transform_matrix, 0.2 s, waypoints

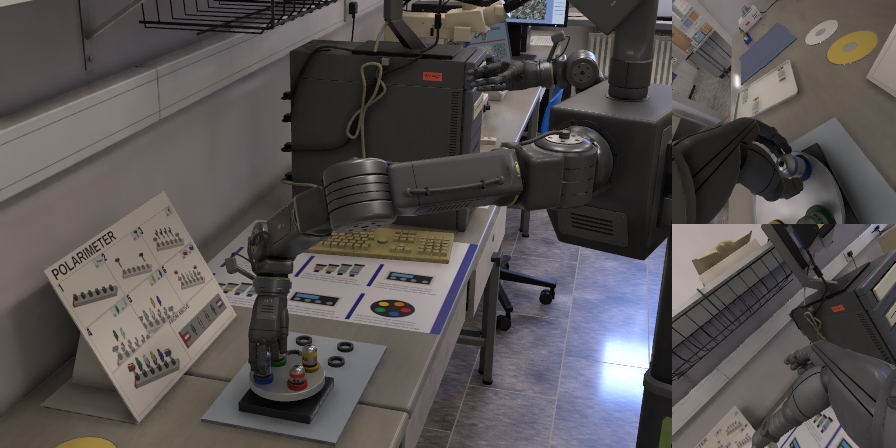R 443 -272 471, 48 86 -15, 87 -49 -6, 81, tips 13 -10 103, 18 89 104, 3 90 105, -11 90 102, -24 88 86. L 487 413 99, 10 -17 -98, 48 -86 20, 32, tips 13 -17 105, 20 -61 105, 5 -61 105, -9 -34 55, -18 -33 50. Base. Camera -402 1450 871, 54 -76 -36, -81 -58 0
right matrix: 0.132 0.867 0.481 0.443 0.103 -0.494 0.863 -0.272 0.986 -0.064 -0.155 0.471; gripper: 0.081; thumb: 0.013 -0.010 0.103; index: 0.018 0.089 0.104; middle: 0.003 0.090 0.105; ring: -0.011 0.090 0.102; little: -0.024 0.088 0.086
left matrix: 0.873 0.476 0.104 0.487 0.487 -0.856 -0.173 0.413 0.006 0.202 -0.979 0.099; gripper: 0.032; thumb: 0.013 -0.017 0.105; index: 0.020 -0.061 0.105; middle: 0.005 -0.061 0.105; ring: -0.009 -0.034 0.055; little: -0.018 -0.033 0.050
base: 0.000 0.000 0.000

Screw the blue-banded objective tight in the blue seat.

right matrix: 0.130 0.867 0.480 0.443 0.103 -0.494 0.863 -0.272 0.986 -0.063 -0.154 0.471
left matrix: 0.579 0.800 0.159 0.488 0.816 -0.567 -0.113 0.413 -0.001 0.195 -0.981 0.100; gripper: 0.031
base: 0.000 0.000 -0.001
